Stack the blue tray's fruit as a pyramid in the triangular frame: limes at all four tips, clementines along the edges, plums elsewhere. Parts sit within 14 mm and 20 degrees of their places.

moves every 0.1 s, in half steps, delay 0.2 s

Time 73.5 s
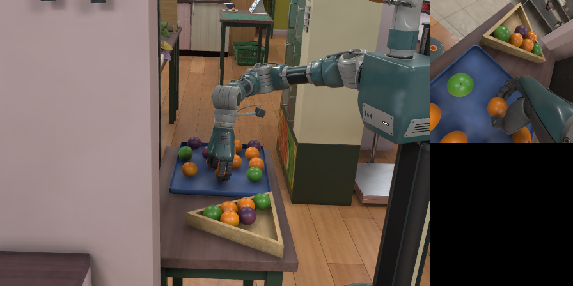C522 R510650577491594533498533405038t515519624i524572625m506573625r490542556l478541552e544600659

Rt500505499i500497499m500497499
Rt499500500i500499500m500499500
Rt500499500i500501500m500501500
Rt500499500i500502500m500502500
Rt500499500i500503500m500503500
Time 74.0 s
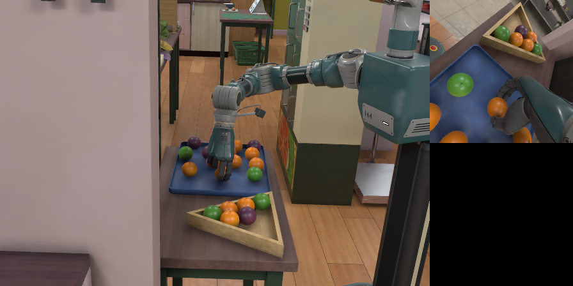C522 R510650577491594532498532405040t515518624i524572625m506573625r490542556l478541551e544600660

Rt500498500i500503500m500503500
Rt500495500i500507500m500506500r500500503l500499502
Rt500496500r500499504l501497503
Rr500498508l500498505
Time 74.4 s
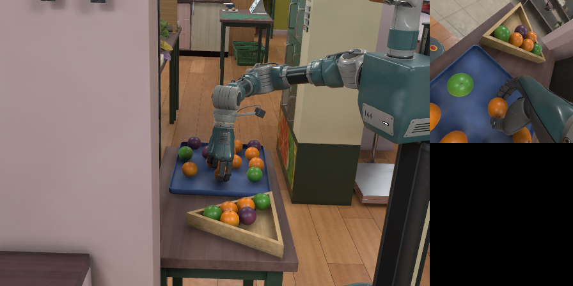C522 R510650577491594532498532405045t515516624i524576625m506577626r490542556l478541552e544600660

hold
R502494497l501500503
R504488495r500500502l501500502e495492496
R506474489r500500502e492486494
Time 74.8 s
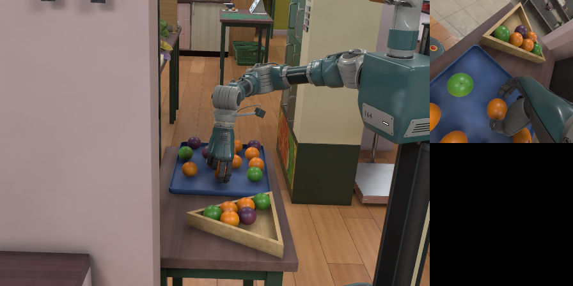C522 R510650577491594533498532405053t515513624i524581625m506581626r490540564l478539557e544600660

R506454482l500500502
R505454484498500499500
R502474497491500495500
R498490509481500493500
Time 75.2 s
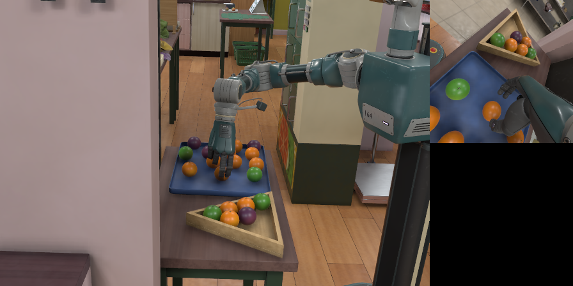C522 R510643575491594532498532405054t515512624i524581625m506581626r490540566l479539559e542598658

R497496518470502490500
R495496519465502486500
R494498518465500486500
R495498514469500488500
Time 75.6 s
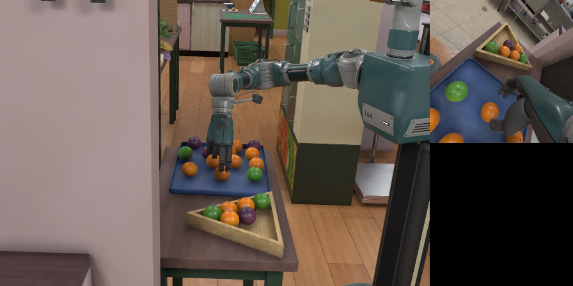C522 R510641577498599516499516401054t515512624i524581625m506581626r490540566l478539559e545597663

R496500512476502492500
R499500507486502495500
R500500503494500498500
hold
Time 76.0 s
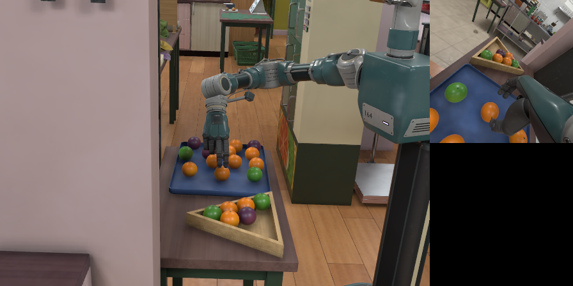C522 R509641579505600496499496400054t515512624i524581625m506581626r490540566l478539559e552598670

hold
R504498498
R504512498t500505500i500495500m500495500
R504540501
R503550502t500505500i500495500m500495500
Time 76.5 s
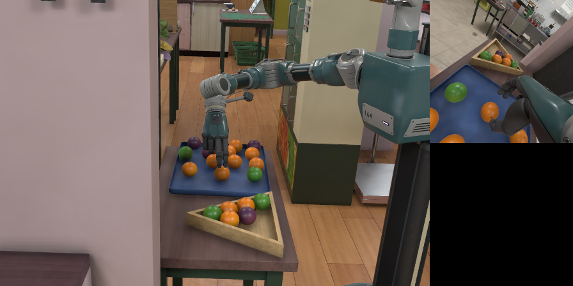C522 R509641579506600494499494400054t515512624i524581625m506581626r490540566l478539559e553599671

R504538501t500504500i500495500m500495500
R503520500500500500500t500504500i500495500m500495500
Rt500504500i500495500m500495500
Rt500502500i499500500m500499499
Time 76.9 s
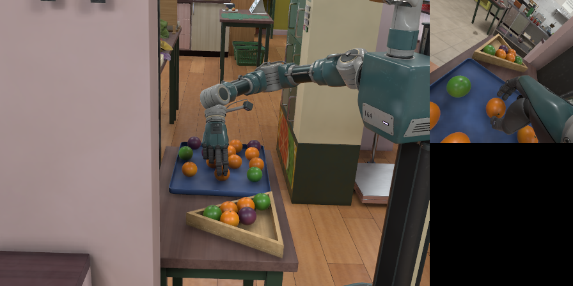C522 R509650580506600494499494400042t515518624i524575625m506575626r490540566l478539559e554601671

Rt500506499i499498500m500497499r500500499l501500499
Rt501511498i499497499m500496498r500500497l501500497
Rt501512498i499495499m500495499
R504498498i499494499m500493498r500500497l501500497
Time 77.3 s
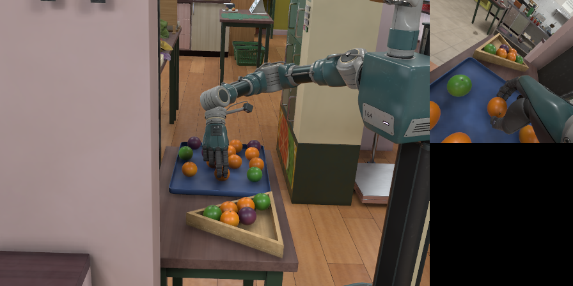C522 R509650579506600494499494400041t515518625i524574625m506574625r490540566l479539559e554602671

R504492498t500511498r500500497l501501497
R502488497504500501500i500494499
R501484496512500501500m500494499r500500497l500500498
R503484492520498503500r500501497l500500498
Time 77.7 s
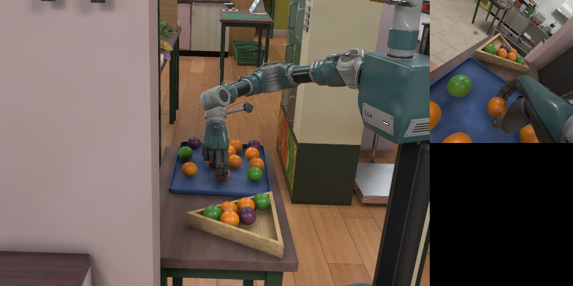C522 R509650579506600494499494400039t515519624i523573625m506573625r490540563l479539556e554602671

R506484489529498505500
R505492486535498507500e462488461
R505504486537500508500r500501498l500501499
R506512489534500506500
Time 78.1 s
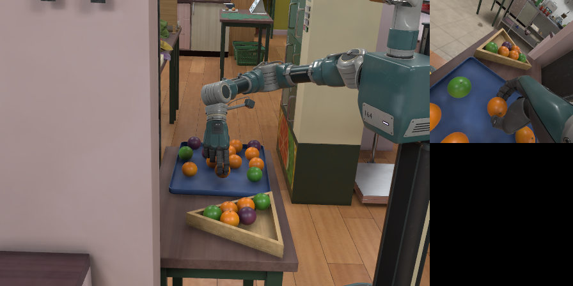C522 R509647579505600505500505400038t515519624i524573625m507573625r490540559l479540553e549600667

R503512492525500504500
R501510496516498502500r500501499l500501499
R501508498
hold
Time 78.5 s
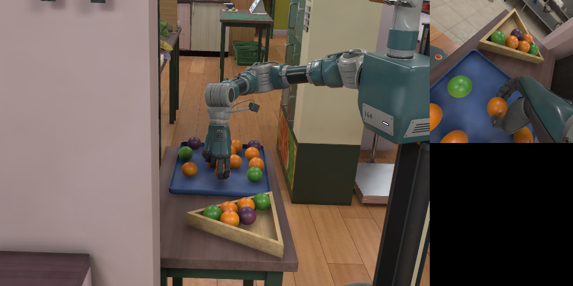C522 R510649577501595531499531405038t515520624i524573625m507573626r490541557l479541552e542599658

R503502500r499501499
hold
hold
hold
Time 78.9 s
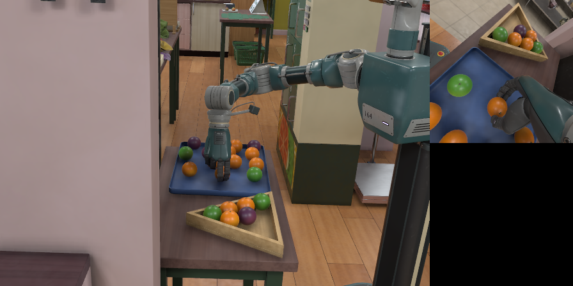C522 R510650577500594534500534406038t515520624i524573625m507573626r490542556l478541551e542600657

Rt500505499i500497499m500497499
Rt501500500i500499500m500499500
Rt500499500i500501500m500501500
Rt500499500i500502500m500502500
Rt500499500i500503500m500503500
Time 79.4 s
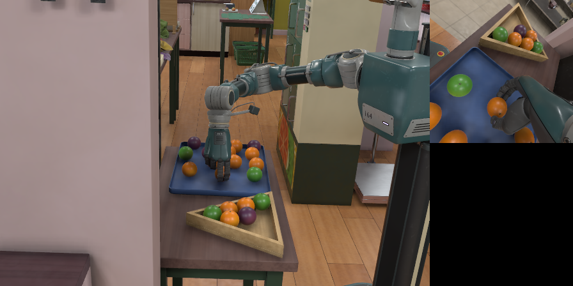C522 R510650577500594534500534406040t515518624i524573625m507573626r490543556l478541551e542600657

Rt500498500i500503500m500503500
Rt500494500i500506500m500507500r500499504l500500502
Rt500496500l500499503
Rt500497500r501497504l501498506
Rr500499505
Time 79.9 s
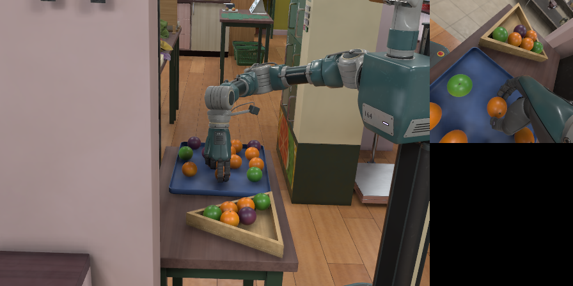C522 R510650577500594534500534406047t515515624i524577625m507578626r490542557l478541551e542600657

R504496498i499501500r500499505l500500503
R504488495r500500504l500500502
R503472490l500500502
R502454481r500500501
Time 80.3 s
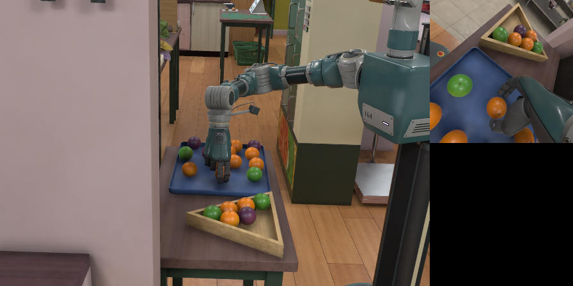C522 R510650577500594534500534406054t515512624i524580625m507582626r490540562l479539557e542600657

R501454483497502500500r500500501
R499474494492502497500
R498492506485502493500
R497498510479502491500
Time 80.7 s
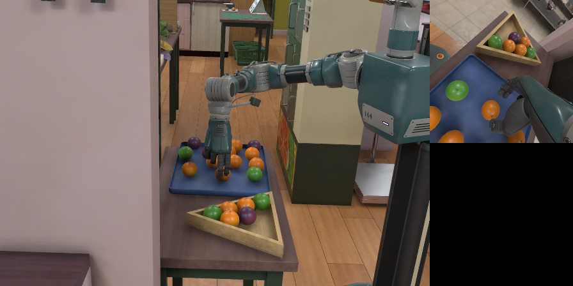C522 R510642574500594533499533406054t515512624i523581625m507582626r490540566l478540559e540598655

R499496512477502490500
R498498509482502491500
R499498504489500494500
hold
